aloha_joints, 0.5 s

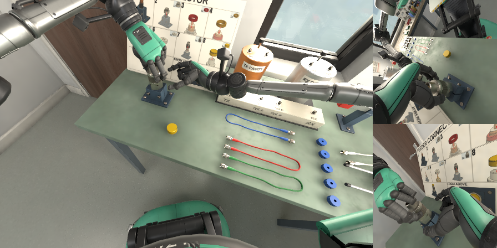R joints 92 58 -103 109 143 9 13, 580 -47 94, 10 93 -34, 99 -10 1, 52, tips 15 1 124, 15 92 126, 6 43 74, -10 40 66, -21 39 60. L joints 101 14 -81 53 118 -94 -109, 581 9 114, 17 -13 -98, 83 55 7, 38, tips 20 -18 125, 24 -71 126, 6 -71 125, -10 -43 55, -22 -41 51. Torso joints 156. Base. Camera 182 -14 421, 52 -13 -84, -17 -98 4
[1.758, 0.240, -1.415, 0.925, 2.053, -1.647, -1.903, 0.40, 0.020, -0.018, 0.125, 0.024, -0.071, 0.126, 0.006, -0.071, 0.125, -0.010, -0.043, 0.055, -0.022, -0.041, 0.051, 1.609, 1.020, -1.793, 1.905, 2.490, 0.152, 0.231, 0.54, 0.015, 0.001, 0.124, 0.015, 0.092, 0.126, 0.006, 0.043, 0.074, -0.010, 0.040, 0.066, -0.021, 0.039, 0.060, 0.156, 0.000, 0.000, 0.000]

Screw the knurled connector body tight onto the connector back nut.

[1.760, 0.231, -1.413, 0.894, 2.070, -1.625, -1.710, 0.55, 0.018, -0.010, 0.125, 0.024, -0.081, 0.126, 0.006, -0.080, 0.125, -0.010, -0.041, 0.058, -0.022, -0.040, 0.052, 1.777, 0.904, -2.026, 2.001, 2.696, 0.509, 0.161, 0.55, 0.015, 0.001, 0.124, 0.015, 0.093, 0.125, 0.006, 0.043, 0.074, -0.010, 0.040, 0.066, -0.021, 0.039, 0.060, 0.155, 0.000, 0.000, 0.000]
